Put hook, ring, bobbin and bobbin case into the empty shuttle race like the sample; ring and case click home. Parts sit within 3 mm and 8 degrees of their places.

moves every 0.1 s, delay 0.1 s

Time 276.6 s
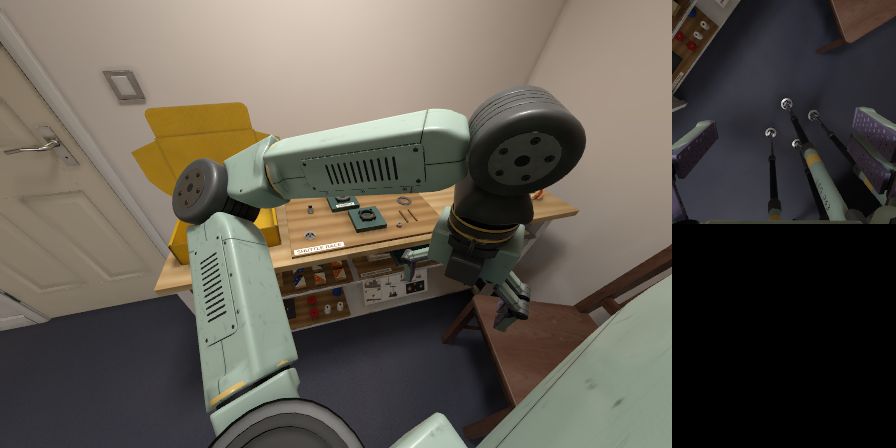C541 R545577298513599502581491443120e456547322

hold
B501498498
B505493494
B510486489
B514479484
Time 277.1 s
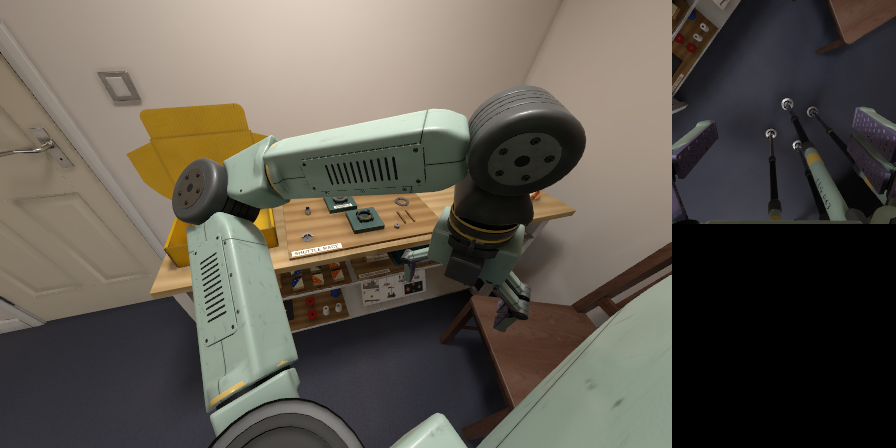C541 R545577298513599503581491443120e456547321

B518472479
B521468475
B523464471
B525461470
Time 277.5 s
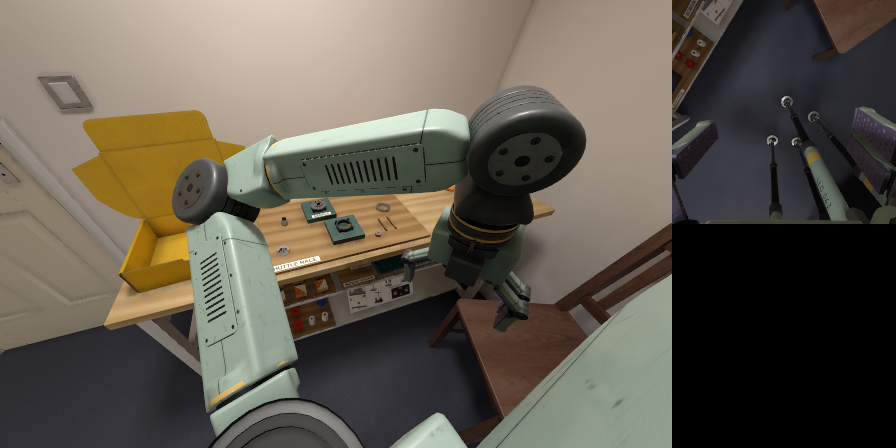C541 R545577298513599502581491443120e454547319

B526459468
B525461469
B524462470
B523465473
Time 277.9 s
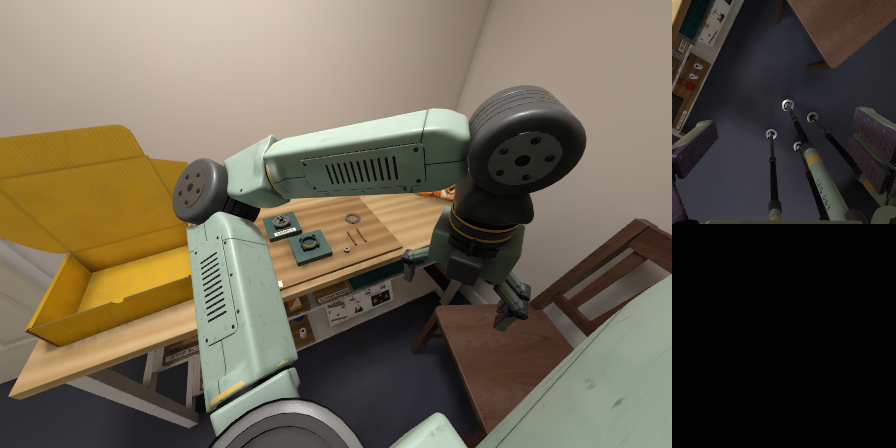C541 R545577298513599502581491443120e454547319

B520469476
B517474480
B513480484
B509487489
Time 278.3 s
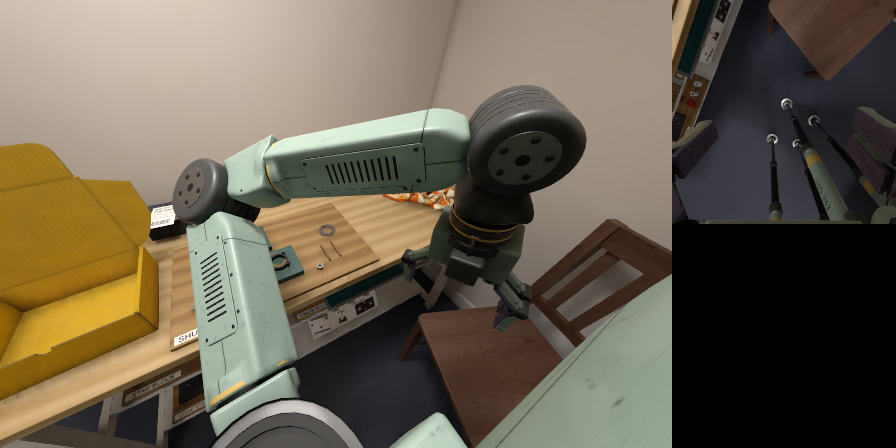C541 R545577298513599502581491443120e455547320

B504494494
hold
hold
hold
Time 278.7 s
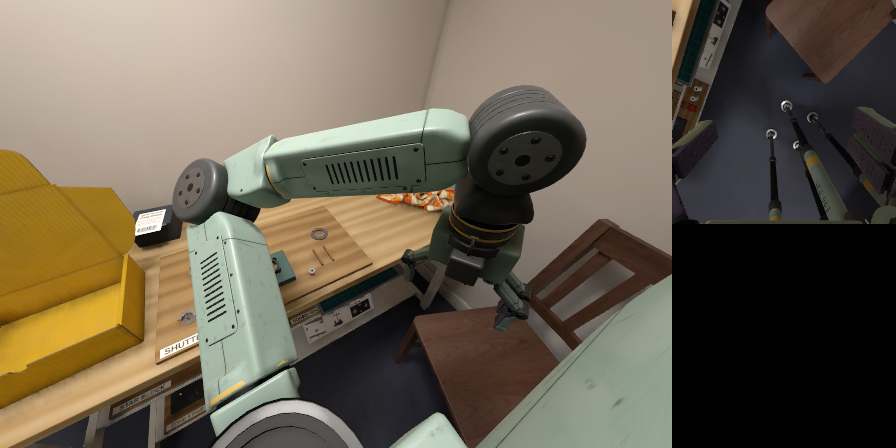C541 R545577298513599502581491443120e457547322

hold
hold
R494500503500500500460
R486501508500500500460
R476501513501501499460e470503484
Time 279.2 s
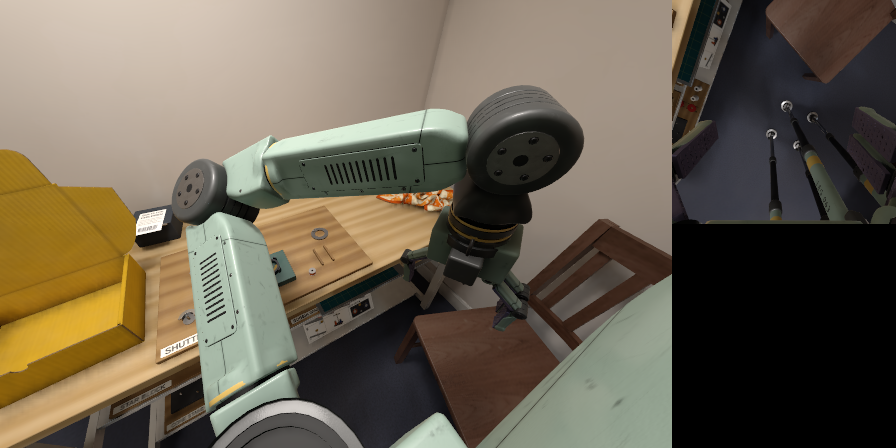C541 R544577299513599502581491443119e455548321

R468501516503502499460e458501475
R458502518507502500460e450501465
R451504520509503500460e445502454
R447504520512505502460e446503447
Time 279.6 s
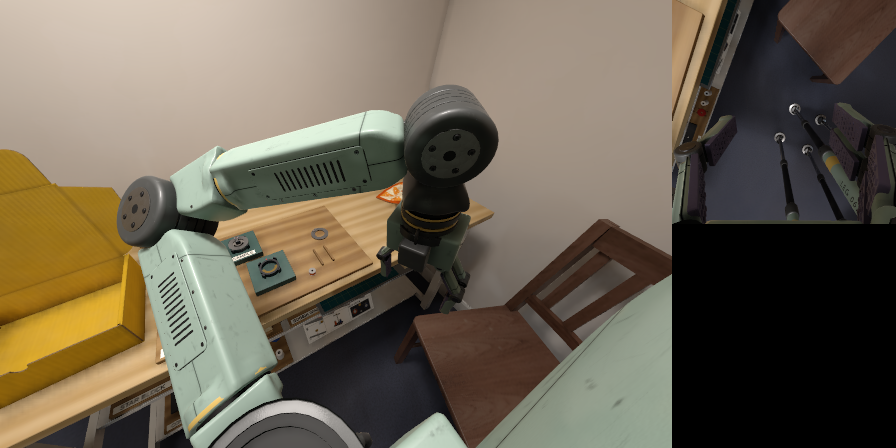C541 R531577305514599507580493440087e438549311

R446504518514506504460e452506445
R447504515514506507460e459503441
R446505513514506510466e464498434
R445506510513507512500e472499433
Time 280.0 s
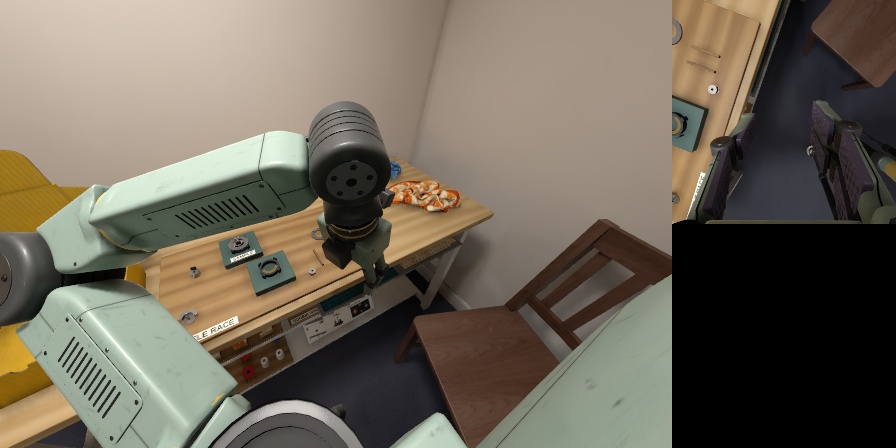C541 R508579313511596525575509434051e417552287

R444507507511507514500e479504437
R445507504507507515500e484505439
R444508502503507515500e490503438
R444509500499507514500e494504442
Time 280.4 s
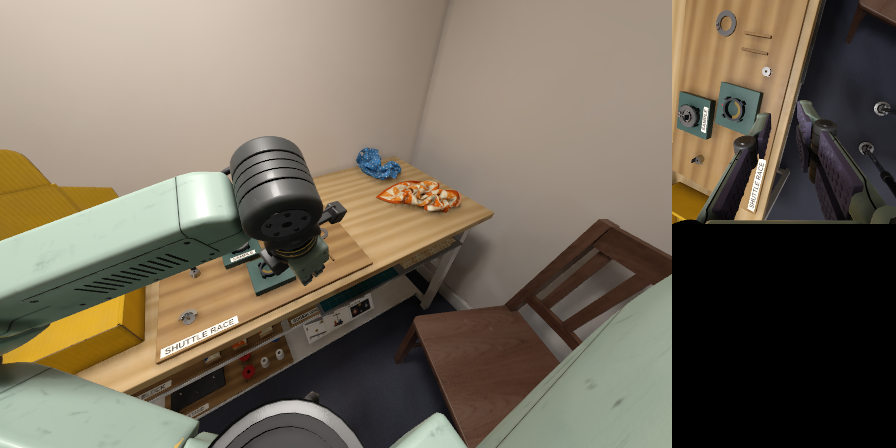C541 R483582316496592540563533430026e406554259

R443510498497507513500e499503443
R443511495496507512500e501510450
R446512493495506511500e504508455
R445514492494505510500e506507455
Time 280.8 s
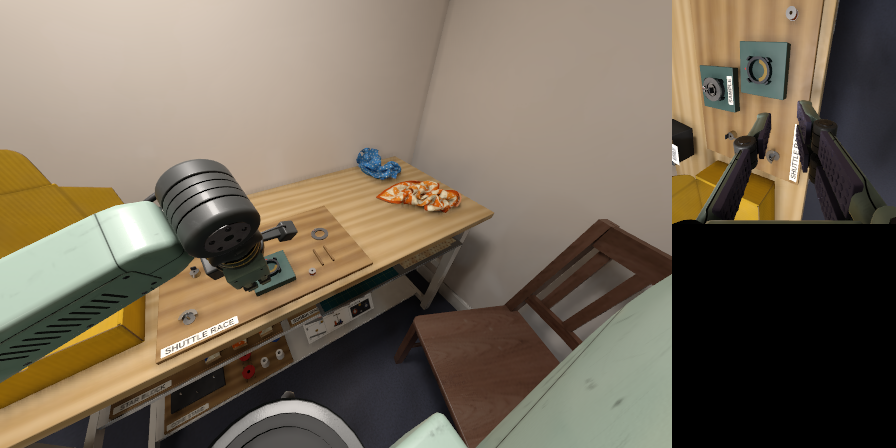C541 R459587316483591538548541423026e405557234

R446515490494505509500e506513462
R447517490495504508500
R449519492495503507500
R457519495496502505500
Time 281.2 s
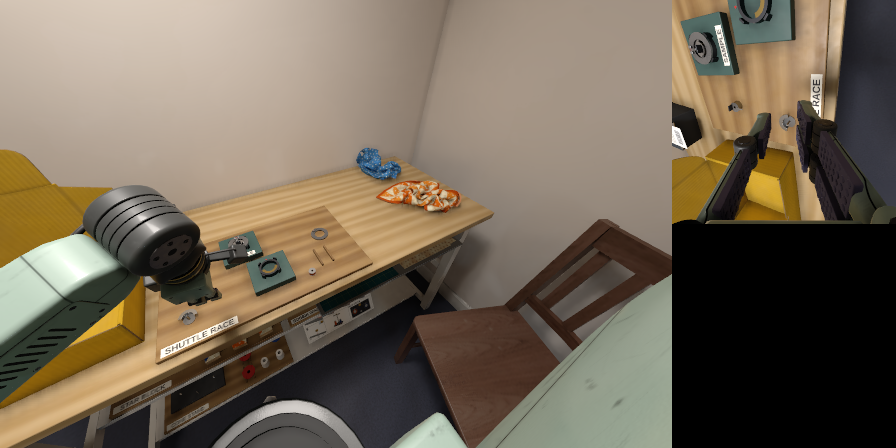C541 R435593311474591532537540416026e408563217

R467517498497500504500
R477514501
R487509503499500501500
R494505502
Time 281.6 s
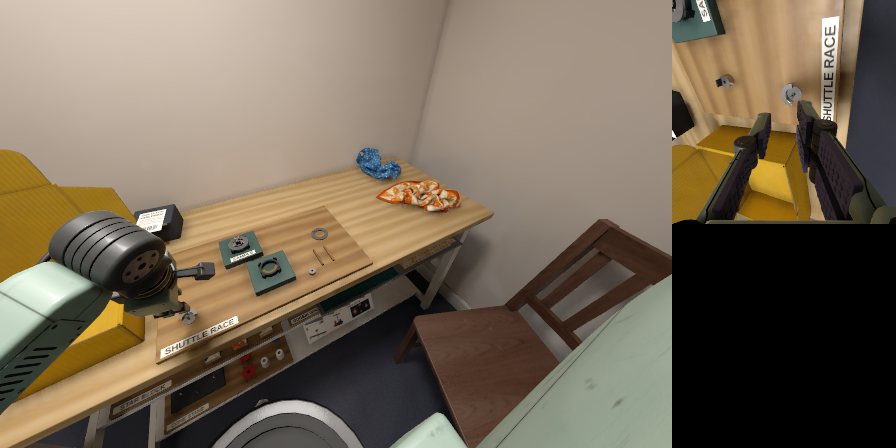C541 R420601310469591528533538414026e409569211

hold
hold
hold
R498503502498500498488
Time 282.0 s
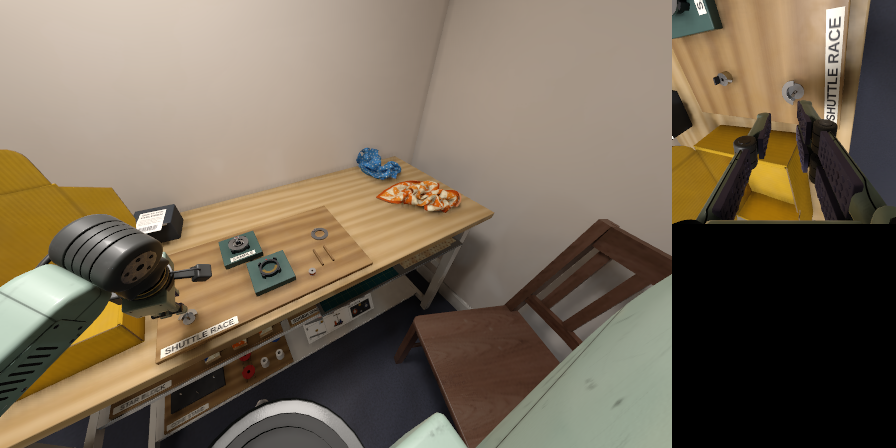C541 R418602310469591528533538413026e409570211

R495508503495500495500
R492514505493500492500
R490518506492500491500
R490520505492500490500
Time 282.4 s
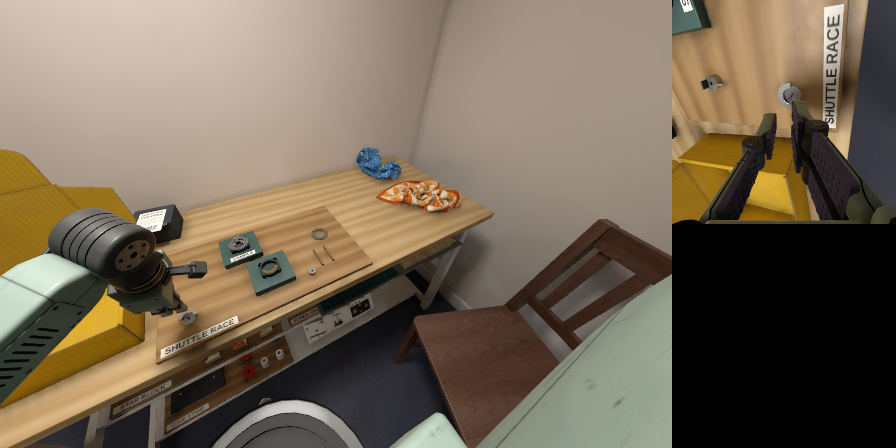C541 R416607312477595520536528411014e407571214

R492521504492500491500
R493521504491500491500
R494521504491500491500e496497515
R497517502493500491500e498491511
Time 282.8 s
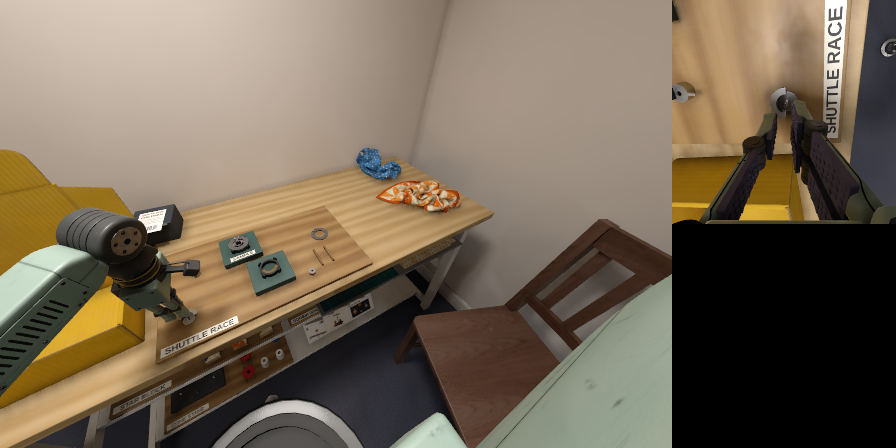C541 R412616314492599507538510408014e405573221

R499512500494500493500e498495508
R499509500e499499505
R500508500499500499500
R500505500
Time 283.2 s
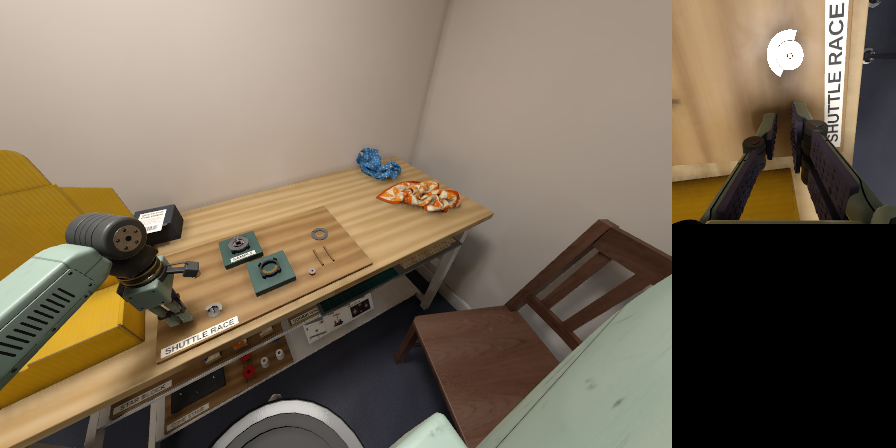C541 R411621314500600500539500408014e404571225

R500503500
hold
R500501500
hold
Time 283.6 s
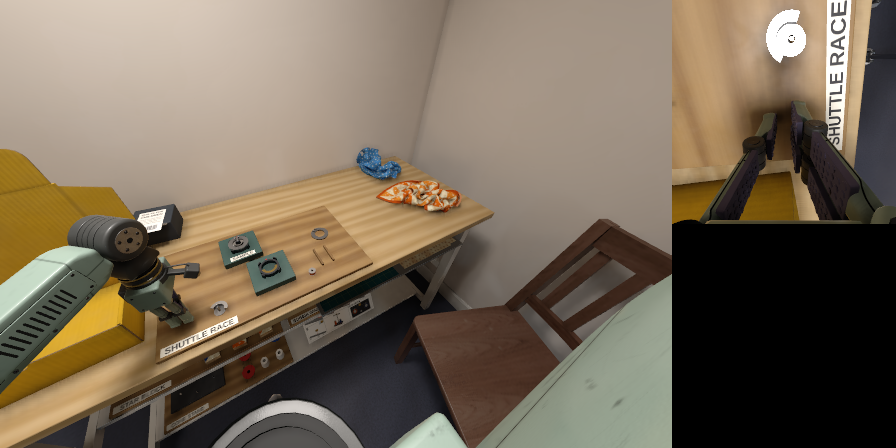C541 R411623314500600500539500408014e404572225

hold
R501494500
R503488500501501501512
R507483500503503503500
R511480500507506506500
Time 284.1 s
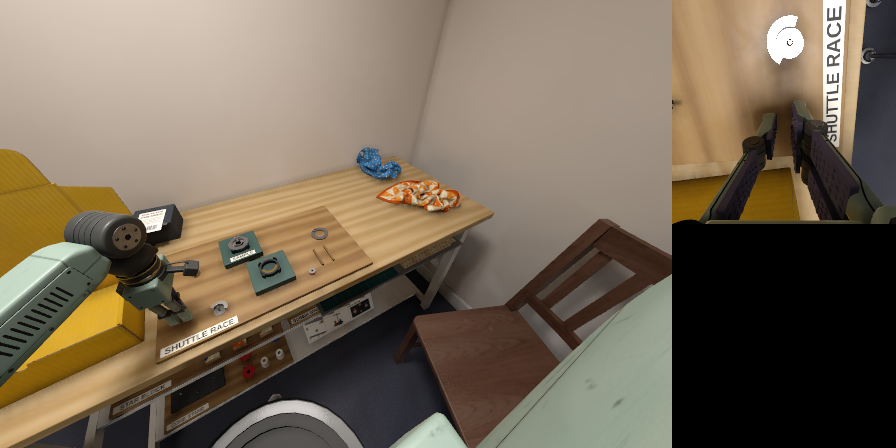C541 R412619314499600501538502407016e404571225

R515481501511509511500
R518483501515511515500
R522485501514513516500
R526488501511514515500
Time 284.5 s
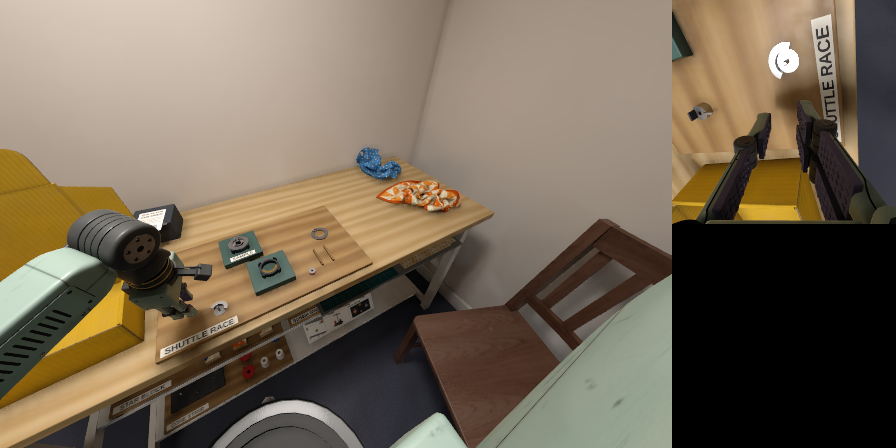C541 R419611315482596520522524405026e407568218

R526493502505513510500
R524497502500512506500
R516502502498509503500
R508505502498506501500
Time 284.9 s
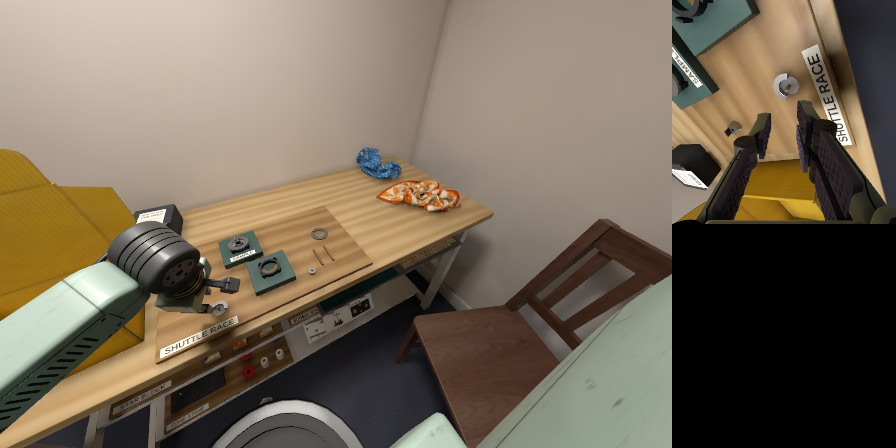C541 R430608315474592530500531405026e408566216

R504504502
hold
hold
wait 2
R498503502497500497488
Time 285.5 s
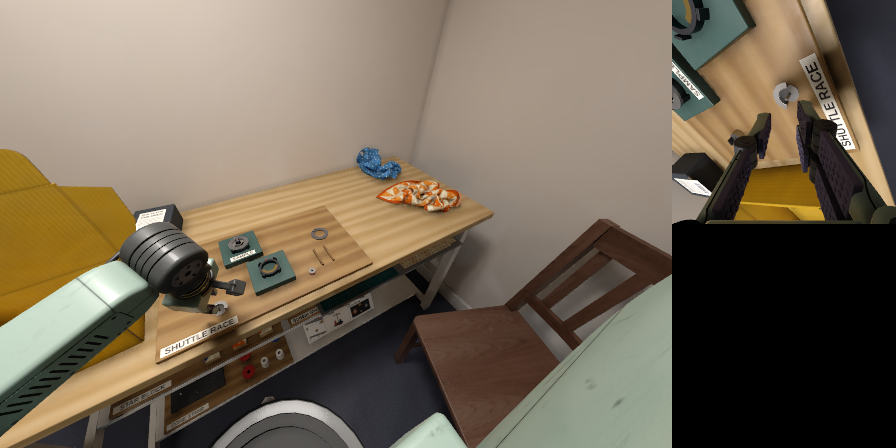C541 R431610316474592530496530405026e407566217

R495506504494500494500
R494510507491500492500
R493514508488500490500
R494516507487500490500
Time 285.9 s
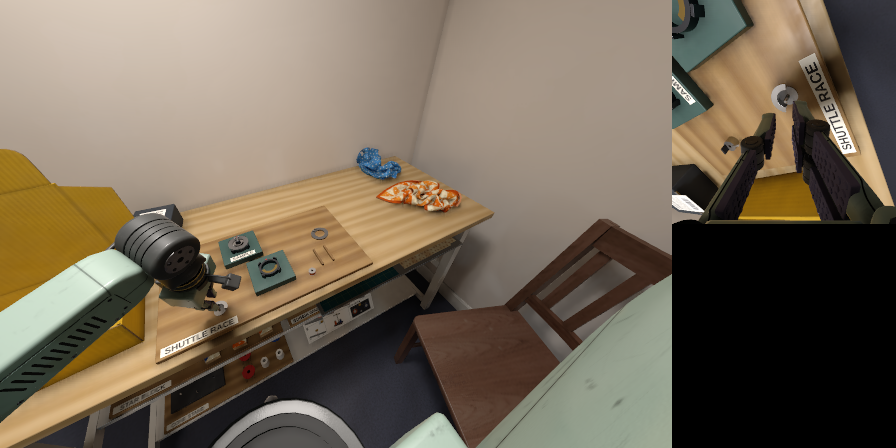C541 R430612318482596522498522402014e406566222

R495516506488500490500
R497514503490500491500
R498511501492500493500
R499509501
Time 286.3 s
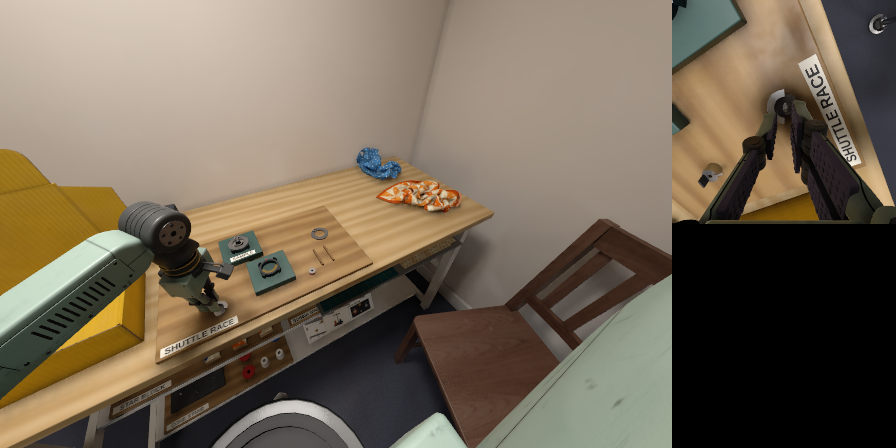C541 R427619320497600504500504400014e403568231

R500508501498500499500
R501505500
R500503500
R500502499
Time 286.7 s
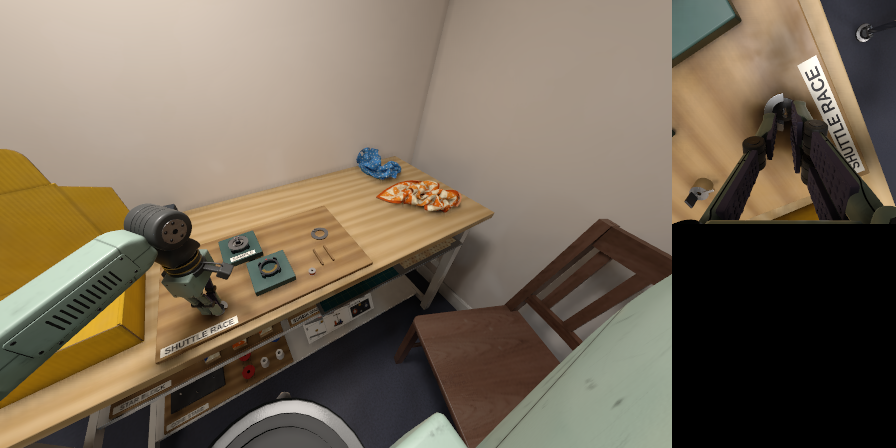C541 R427622320500600499500499400014e403569234

hold
hold
hold
R500500500500500500486
hold
